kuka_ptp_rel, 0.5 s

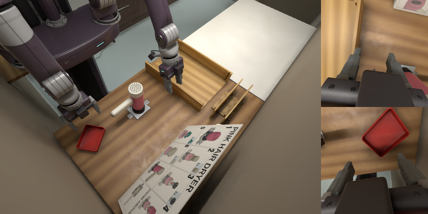R joints -1 20 23 118 0 19 1, 369 -185 965, 0 0 -100, 0 -100 0, 94. L joints -3 27 21 98 -2 16 5, 522 169 990, 30 0 -95, 0 -100 0, 56. Torso joints 768. Base. Camera 752 -204 1551, -31 39 -87, 73 68 5

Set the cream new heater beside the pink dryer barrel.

R: PTP_REL {A1 -0.01, A2 -0.07, A3 0.02, A4 0.08, A5 -0.01, A6 -0.05, A7 0.01}
L: PTP_REL {A1 1.66, A2 17.42, A3 -5.62, A4 -21.97, A5 1.07, A6 0.51, A7 -2.88}
